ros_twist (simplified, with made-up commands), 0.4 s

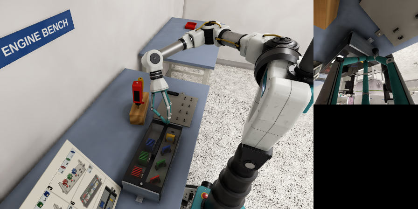R 372 -45 77, -43 35 -83, -87 -42 28, 1, tips 0 -4 198, 2 4 198, -10 5 200. Base. Camera 148 557 741, 32 -68 -66, -90 -43 2

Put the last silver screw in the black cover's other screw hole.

twist: {linear: {x: 0.001, y: -0.001, z: -0.002}, angular: {x: 0.00, y: 0.00, z: 0.00}}
gripper: {position: 0.000}
thumb: {thumb_x: 0.000, thumb_y: 0.000, thumb_z: 0.000}
index: {index_x: 0.000, index_y: 0.000, index_z: 0.000}
middle: {middle_x: 0.000, middle_y: 0.000, middle_z: 0.000}
cmd_vel: {linear: {x: 0.000, y: 0.000}, angular: {z: 0.000}}
